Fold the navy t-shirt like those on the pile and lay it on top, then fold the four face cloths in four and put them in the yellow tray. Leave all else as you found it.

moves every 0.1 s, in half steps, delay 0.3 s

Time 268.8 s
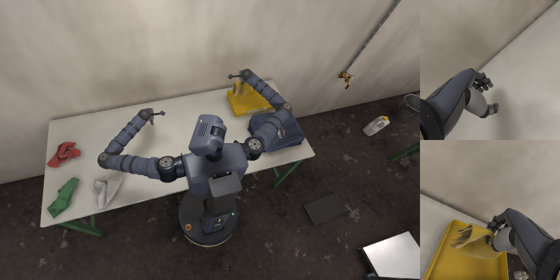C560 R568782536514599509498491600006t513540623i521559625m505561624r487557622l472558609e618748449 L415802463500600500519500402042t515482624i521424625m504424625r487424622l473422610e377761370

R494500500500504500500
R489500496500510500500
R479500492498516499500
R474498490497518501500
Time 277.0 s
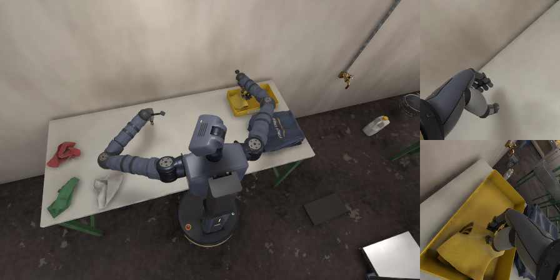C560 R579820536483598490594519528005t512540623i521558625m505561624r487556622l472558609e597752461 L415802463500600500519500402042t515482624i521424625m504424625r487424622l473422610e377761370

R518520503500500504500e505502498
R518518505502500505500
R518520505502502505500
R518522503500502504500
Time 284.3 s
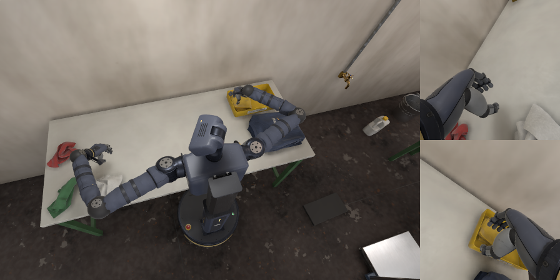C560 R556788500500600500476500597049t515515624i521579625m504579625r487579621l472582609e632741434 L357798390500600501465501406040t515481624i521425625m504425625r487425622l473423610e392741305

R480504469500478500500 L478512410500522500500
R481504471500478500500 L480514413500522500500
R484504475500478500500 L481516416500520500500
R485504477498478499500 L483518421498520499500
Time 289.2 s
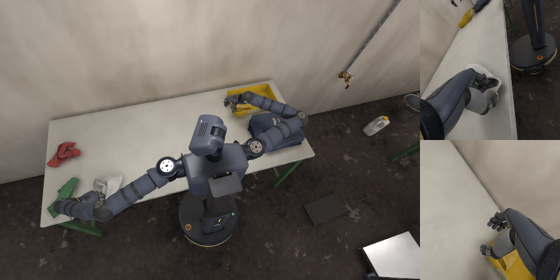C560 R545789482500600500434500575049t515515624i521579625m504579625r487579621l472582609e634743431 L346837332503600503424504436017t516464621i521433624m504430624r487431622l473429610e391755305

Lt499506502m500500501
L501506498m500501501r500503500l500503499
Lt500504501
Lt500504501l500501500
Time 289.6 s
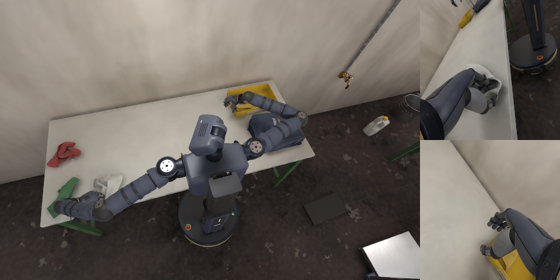C560 R545789482500600500434500575049t515515624i521579625m504579625r487579621l472582609e634743431 L346837332503600503424505436017t516465623i521435625m504432624r487435622l473433610e391755305

L499506497t500505502i500498501m500499501r500498500l500497500
Lt500503501r500501500l500500501
Lt500497500i500501500m500501500l500501500
Lt501492498i500504499m500503499r500502500l500503500
Lt501494499m500502500
Lt501492498i500505499m500503500r500502500
Lt501492498i500506499m500503500l500501500
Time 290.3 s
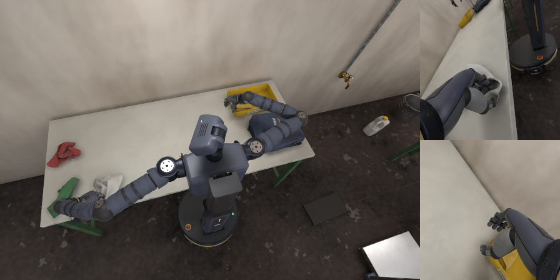C560 R545790482500600500434500575049t515515624i521579625m504579625r487579621l472582609e634743431 L346836332503600503424504436017t515467623i521435625m504434625r487437622l473435609e391755305

Lt501492497m500503499r500502500l500501500
Lt501493498i499506499m500503500r500502500l500502500
L499506497r500502500l500502500
Lt500493498l500502500
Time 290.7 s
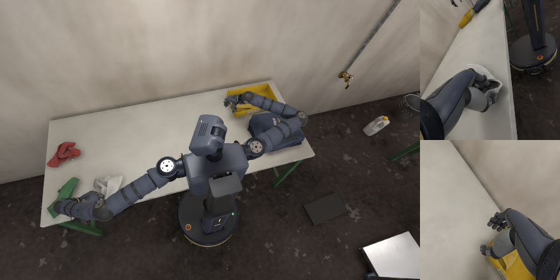C560 R545790482500600500434500575049t515515624i521579625m504579625r487579621l472582609e634743431 L346837332503600503424505436005t516459621i521439624m504438624r487439622l473437609e391755305

Lt501492497i500506498m500503499r500502500l500502500
Li500507498l500502500
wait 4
Lt501492497r500501500
hold
hold
L498498499
L498494499497500501500
L500492500
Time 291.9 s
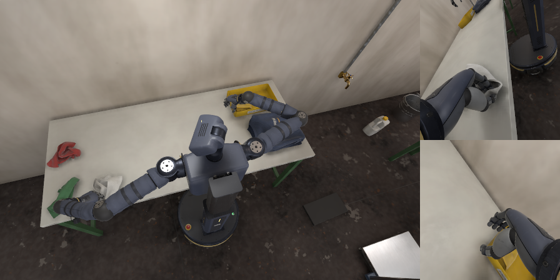C560 R545789482500600500434500575049t515515624i521579625m504579625r487579621l472582609e634743431 L346837332503600503424505436003t516458622i521440624m504440624r487443622l473441609e391755305

L500488500m500503500
L501486498t501491497
L502484501497500501500
L500480504i500507498r500501500l500501500
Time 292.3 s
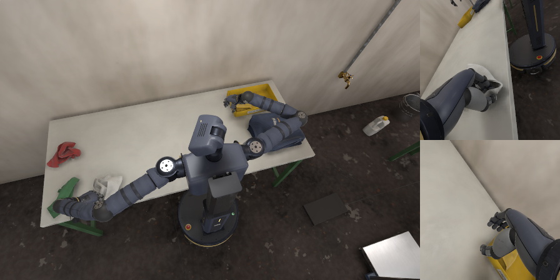C560 R545789482500600500434500575049t515515624i521579625m504579625r487579621l472582609e634743431 L346835332503600502424504436003t516458622i521440625m504440624r487443622l473441609e391754305

L500472511500498500500i500508498m500503499
L501460515
L502448522500496500500t501490497l500501500
L505438527500496500500t501489496r500501500
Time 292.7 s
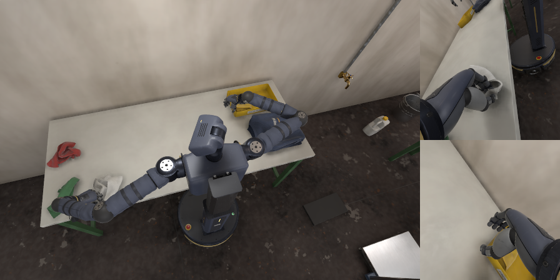C560 R545789482500600500434500575049t515515624i521579625m504579625r487579621l472582609e634743431 L346831333502600501424503435003t516458622i521440625m504440625r487444622l473442609e392753303

L504434529500496500500i499508497m500504498l500501500
L504436534500496500500
L505438536501496498500i499509497
L507440537501494498500m501504499
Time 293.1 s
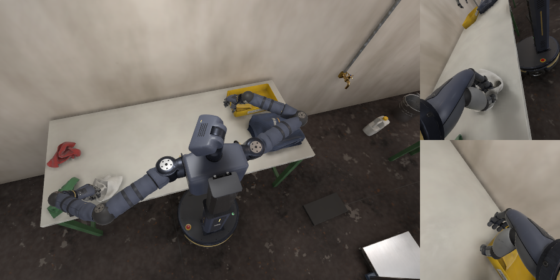C560 R545789482500600500434500575049t515515624i521579625m504579625r487579621l472582609e634743431 L347819338502600501425502434003t516458622i521441625m504440625r487444622l473443609e394749301

L509444540501490498500
L509444544503490499500
L511444545503490499500r500501500
L512444547503490499500
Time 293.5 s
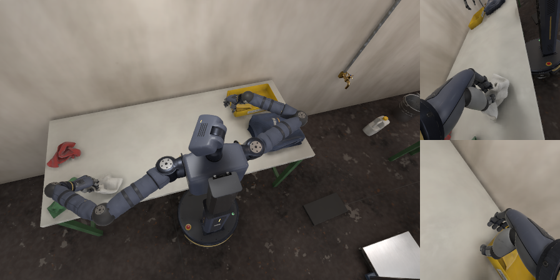C560 R545789482500600500434500575049t515515624i521579625m504579625r487579621l472582609e634743431 L348805346502600501428503430003t516458622i521441625m504441625r487445622l473443609e396746299

L513442550501490498500
L514442552500490500500
L518446554502488501500
L519446556503488499500
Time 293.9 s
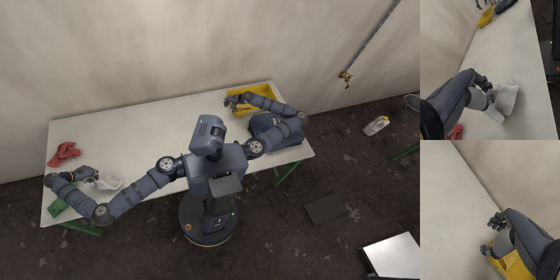C560 R545789482500600500434500575049t515515624i521579625m504579625r487579621l472582609e634743431 L350793356503600503434504425003t516458622i521441625m504441625r487445622l473443609e396743299

L519446556503490499500
L519450556503490499500
L521452557501490498500l500501500
L522452560501490498500
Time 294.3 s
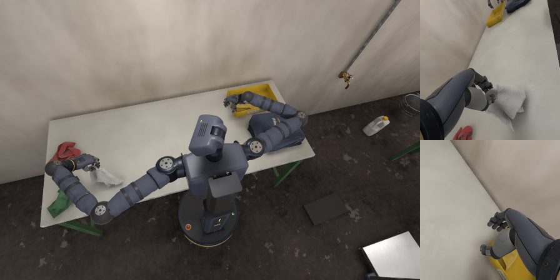C560 R545789482500600500434500575049t515515624i521579625m504579625r487579621l472582609e634743431 L354780368503600504440505420003t515458622i521441625m504441625r487446622l473443609e395742300

L524456560503490499500
L524460560503488499500
L524462560503488499500
L525464559503490499500
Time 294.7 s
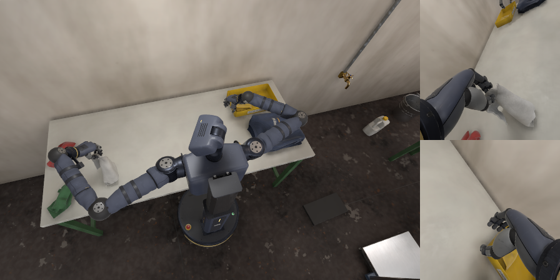C560 R545789482500600500434500575049t515515624i521579625m504579625r487579621l472582609e634743431 L359770382504600505447506415003t515458622i521441625m504441625r487446622l472444609e392741304

L525468559502490501500
L527474559500490500500
L527480559501490498500t502489496
L529482558503490499500
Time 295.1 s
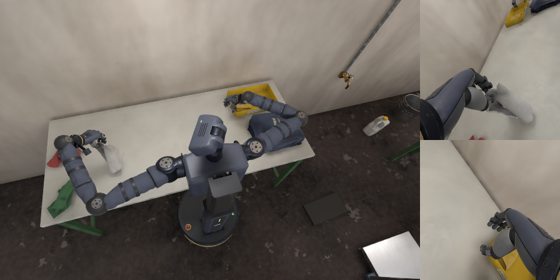C560 R545789482500600500434500575049t515515624i521579625m504579625r487579621l472582609e634743431 L364762395504600506454507411003t515458622i521441625m504441625r487446622l473444609e389741309

L529484558504492500500
L531486559503492499500
L531488559502492501500
L533488560502492501500
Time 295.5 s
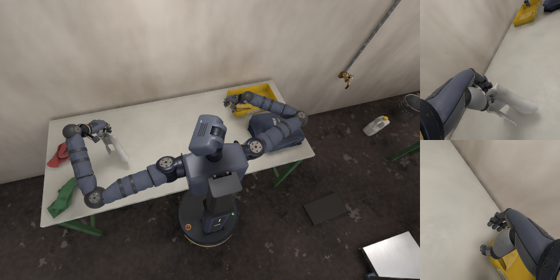C560 R545789482500600500434500575049t515515624i521579625m504579625r487579621l472582609e634743431 L370757408504600507461508408003t515458622i521441625m504441625r487446622l473444609e385741316

L534488562503492499500
L538488564503494499500
L538488564504494500500
L538488564504492501500
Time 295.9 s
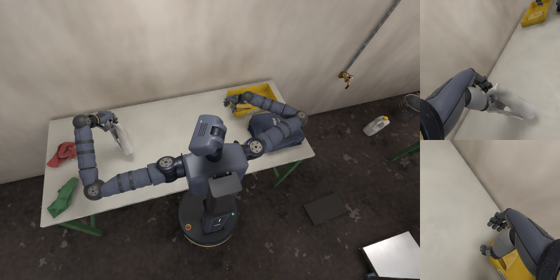C560 R545789482500600500434500575049t515515624i521579625m504579625r487579621l472582609e634743431 L377754421504600509467509406003t514458622i521441625m504441625r487446622l473444609e380744326

L540488562502492501500
L542488563503492499500
L542490565503492499500
L544492564503494499500
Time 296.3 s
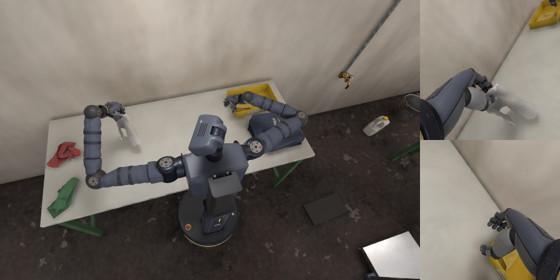C560 R545789482500600500434500575049t515515624i521579625m504579625r487579621l472582609e634743431 L386752436503599511472511405003t514458622i521441625m504441625r487446622l473444609e376749340

L545492562502494501500
L545492562502492501500
L548494561503492499500
L548496561504492500500
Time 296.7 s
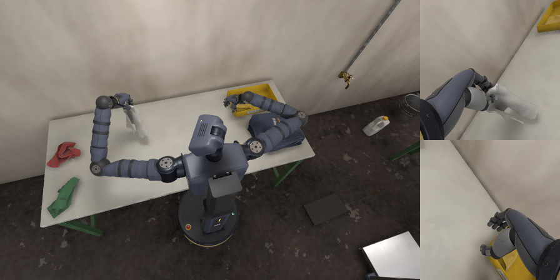C560 R545789482500600500434500575049t515515624i521579625m504579625r487579621l472582609e634743431 L395750450504599512477513404003t514458622i521441625m504441625r487446622l473444609e375752357

L548494559504492501500
L549496557502492501500
L550496555503492499500
L550498553503494499500
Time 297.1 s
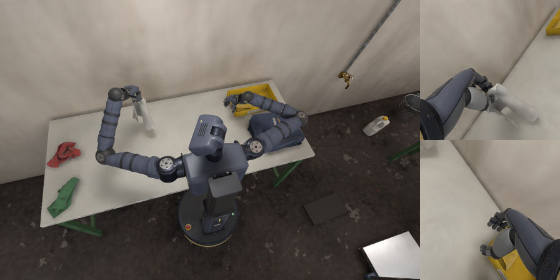C560 R545789482500600500434500575049t515515624i521579625m504579625r487579621l472582609e634743431 L405749463503599514483514403003t514458622i521441625m504440625r487446622l473444609e377753373

L551498551504494500500e521488551
L552498550504494500500e524488550
L552498548502494501500
L552502548502496501500
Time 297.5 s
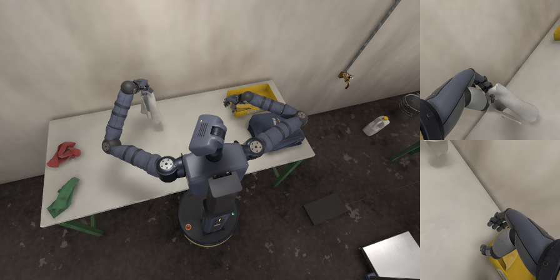C560 R545789482500600500434500575049t515515624i521579625m504579625r487579621l472582609e634743431 L416748476503599515488516402003t514458622i521441625m504440625r487446622l473444609e382753387

L554502548
L557502547503498499500
L558502545503496499500
L558502544502496501500
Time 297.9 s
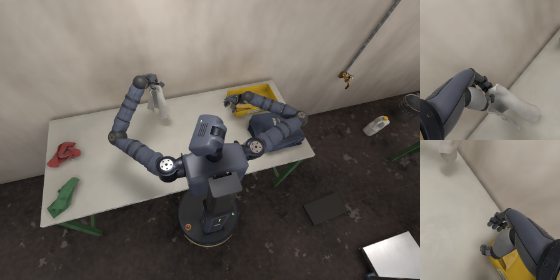C560 R545789482500600500434500575049t515515624i521579625m504579625r487579621l472582609e634743431 L428748487502599517492517402003t514458622i521441625m504440625r487446622l473444609e388751398

L559502542502496501500
L561504542
L561506542504498500500
L557506537504496500500
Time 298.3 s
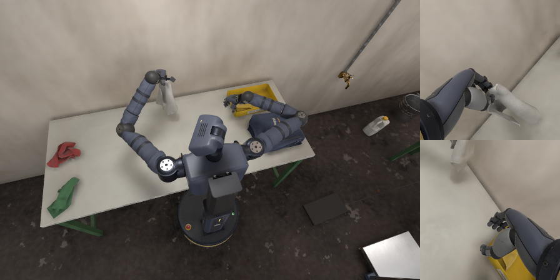C560 R545789482500600500434500575049t515515624i521579625m504579625r487579621l472582609e634743431 L440749497502598518494518402002t514458622i521441625m504440625r487446622l473444609e396749409

L550504532e536488529
L540502524
L528502517502498501500
L514502508
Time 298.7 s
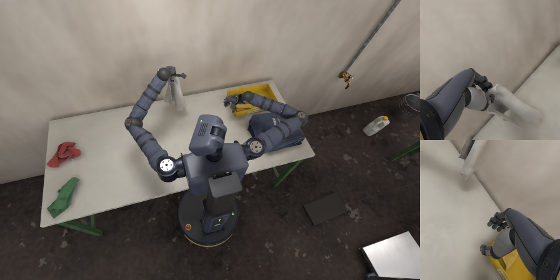C560 R545789482500600500434500575049t515515624i521579625m504579625r487579621l472582609e634743431 L453750506501598519496519402002t514458622i521441625m504440625r487446622l473444609e406748418

L504500501
hold
hold
L500500500
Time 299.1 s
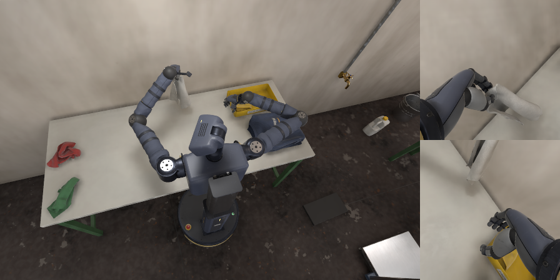C560 R545789482500600500434500575049t515515624i521579625m504579625r487579621l472582609e634743431 L458750509501598520497520402002t514458622i521441625m504440625r487446622l473444609e411747422

hold
hold
hold
hold
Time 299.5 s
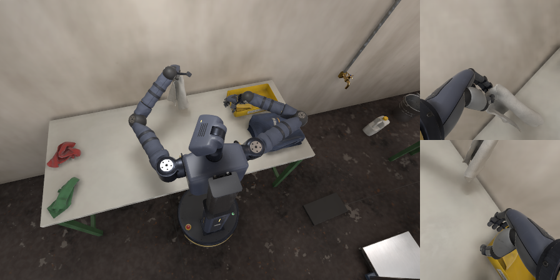C560 R545789482500600500434500575049t515515624i521579625m504579625r487579621l472582609e634743431 L458750509501598520497520402002t514458622i521441625m504440625r487446622l473444609e411747422

hold
hold
hold
hold
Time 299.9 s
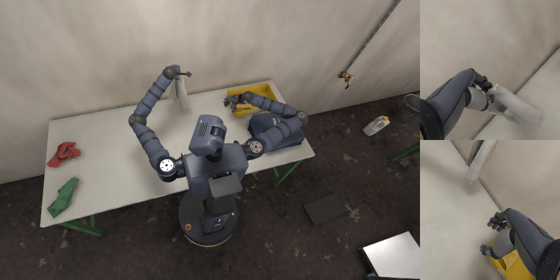C560 R545789482500600500434500575049t515515624i521579625m504579625r487579621l472582609e634743431 L458750509501598520497520402002t514458622i521441625m504440625r487446622l473444609e411747422

hold
hold
hold
hold
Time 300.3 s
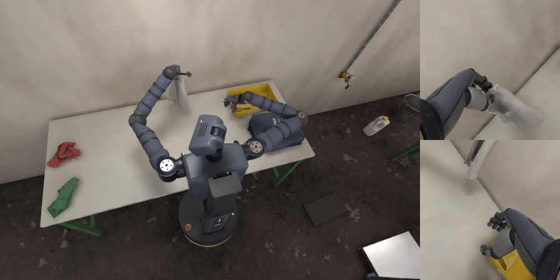C560 R545789482500600500434500575049t515515624i521579625m504579625r487579621l472582609e634743431 L458750509501598520497520402002t514458622i521441625m504440625r487446622l473444609e411747422

hold
hold
hold
hold
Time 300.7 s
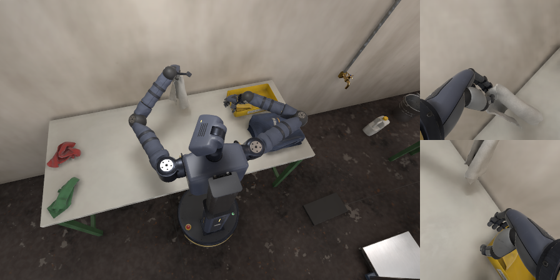C560 R545789482500600500434500575049t515515624i521579625m504579625r487579621l472582609e634743431 L458750509501598520497520402002t514458622i521441625m504440625r487446622l473444609e411747422

hold
hold
hold
hold
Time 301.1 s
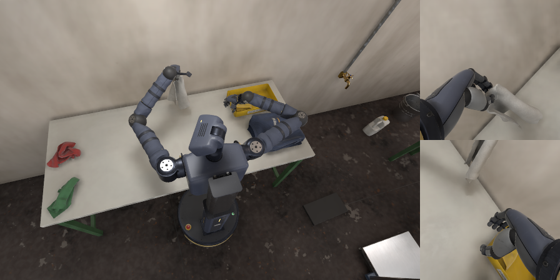C560 R545789482500600500434500575049t515515624i521579625m504579625r487579621l472582609e634743431 L458750509501598520497520402002t514458622i521441625m504440625r487446622l473444609e411747422

hold
hold
hold
hold
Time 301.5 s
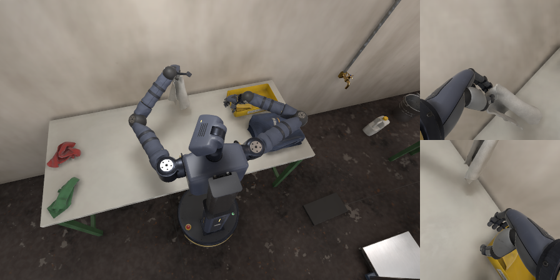C560 R545789482500600500434500575049t515515624i521579625m504579625r487579621l472582609e634743431 L458750509501598520497520402002t514458622i521441625m504440625r487446622l473444609e411747422

hold
hold
hold
hold
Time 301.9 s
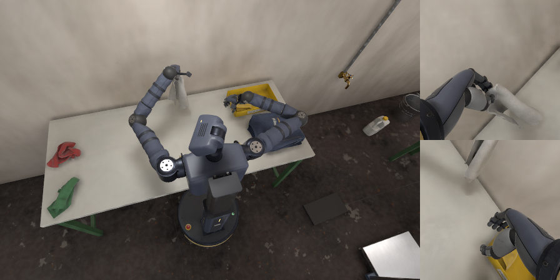C560 R545789482500600500434500575049t515515624i521579625m504579625r487579621l472582609e634743431 L458750509501598520497520402002t514458622i521441625m504440625r487446622l473444609e411747422

hold
hold
hold
hold
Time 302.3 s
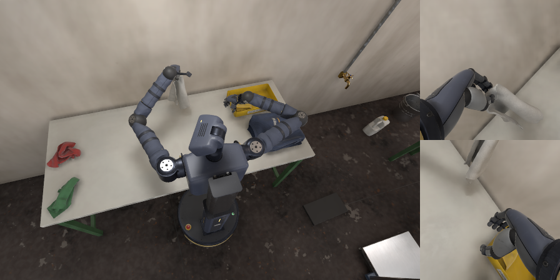C560 R545789482500600500434500575049t515515624i521579625m504579625r487579621l472582609e634743431 L458750509501598520497520402002t514458622i521441625m504440625r487446622l473444609e411747422

hold
hold
hold
hold
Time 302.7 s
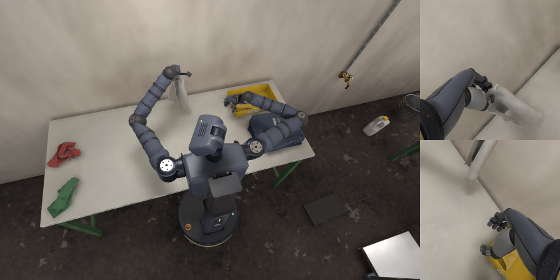C560 R545789482500600500434500575049t515515624i521579625m504579625r487579621l472582609e634743431 L458750509501598520497520402002t514458622i521441625m504440625r487446622l473444609e411747422

hold
hold
hold
hold
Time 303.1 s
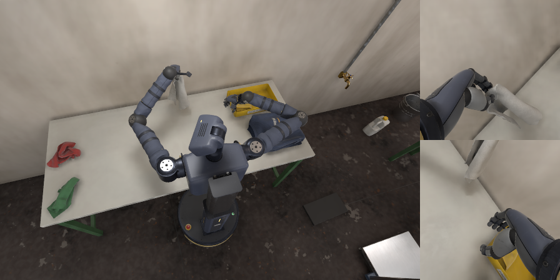C560 R545789482500600500434500575049t515515624i521579625m504579625r487579621l472582609e634743431 L458750509501598520497520402002t514458622i521441625m504440625r487446622l473444609e411747422

hold
hold
hold
hold
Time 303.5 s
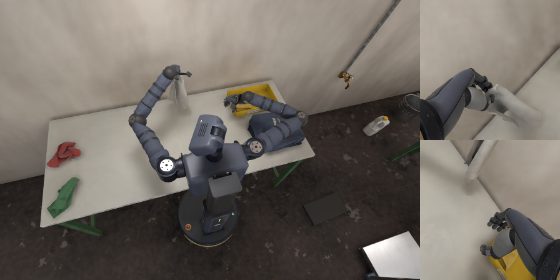C560 R545789482500600500434500575049t515515624i521579625m504579625r487579621l472582609e634743431 L458750509501598520497520402002t514458622i521441625m504440625r487446622l473444609e411747422

hold
hold
hold
hold
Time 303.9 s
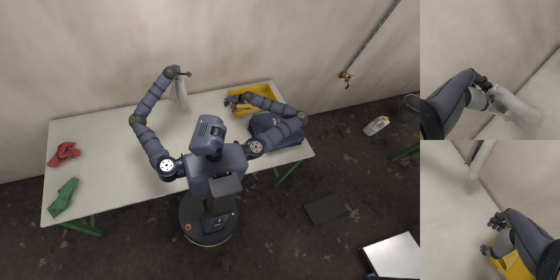C560 R545789482500600500434500575049t515515624i521579625m504579625r487579621l472582609e634743431 L458750509501598520497520402002t514458622i521441625m504440625r487446622l473444609e411747422

hold
hold
hold
hold
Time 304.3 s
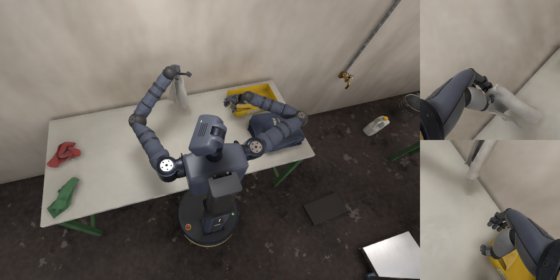C560 R545789482500600500434500575049t515515624i521579625m504579625r487579621l472582609e634743431 L458750509501598520497520402002t514458622i521441625m504440625r487446622l473444609e411747422

hold
hold
hold
hold
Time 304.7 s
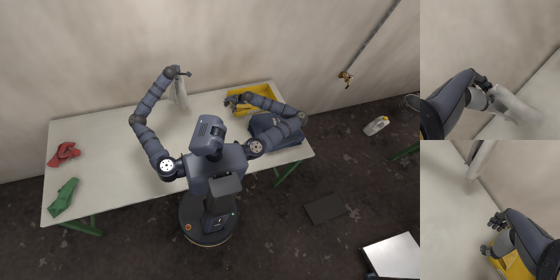C560 R545789482500600500434500575049t515515624i521579625m504579625r487579621l472582609e634743431 L458750509501598520497520402002t514458622i521441625m504440625r487446622l473444609e411747422

hold
hold
hold
hold
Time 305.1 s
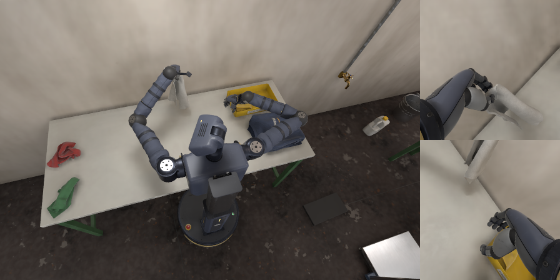C560 R545789482500600500434500575049t515515624i521579625m504579625r487579621l472582609e634743431 L458750509501598520497520402002t514458622i521441625m504440625r487446622l473444609e411747422

hold
hold
hold
hold
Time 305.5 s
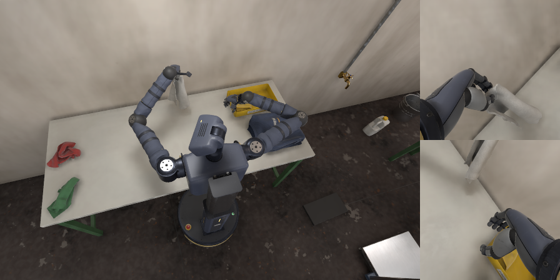C560 R545789482500600500434500575049t515515624i521579625m504579625r487579621l472582609e634743431 L458750509501598520497520402002t514458622i521441625m504440625r487446622l473444609e411747422

hold
hold
hold
hold
hold
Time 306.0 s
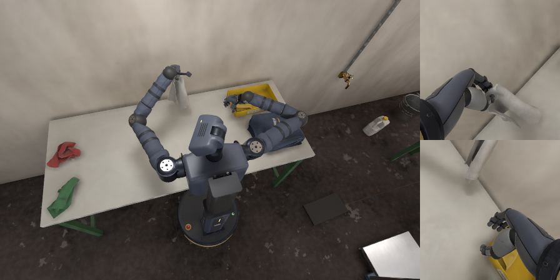C560 R545789482500600500434500575049t515515624i521579625m504579625r487579621l472582609e634743431 L458750509501598520497520402002t514458622i521441625m504440625r487446622l473444609e411747422

hold
hold
hold
hold
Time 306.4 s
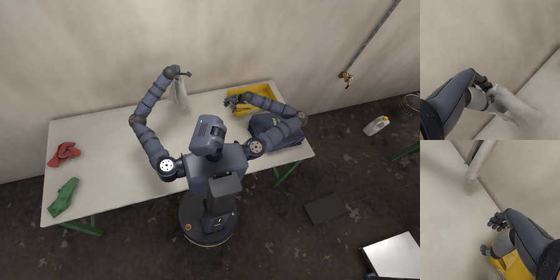C560 R545789482500600500434500575049t515515624i521579625m504579625r487579621l472582609e634743431 L458750509501598520497520402002t514458622i521441625m504440625r487446622l473444609e411747422

hold
hold
hold
hold
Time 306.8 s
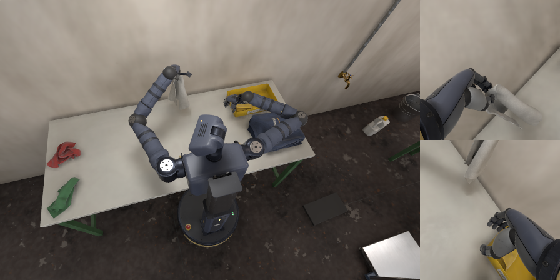C560 R545789482500600500434500575049t515515624i521579625m504579625r487579621l472582609e634743431 L458750509501598520497520402002t514458622i521441625m504440625r487446622l473444609e411747422

hold
hold
hold
hold
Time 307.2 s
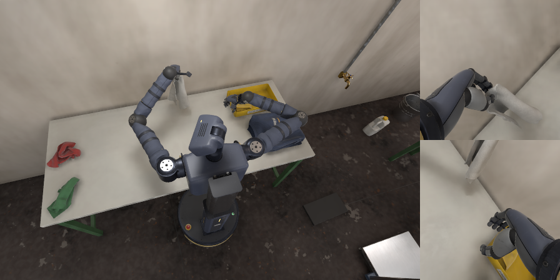C560 R545789482500600500434500575049t515515624i521579625m504579625r487579621l472582609e634743431 L458750509501598520497520402002t514458622i521441625m504440625r487446622l473444609e411747422

hold
hold
hold
hold
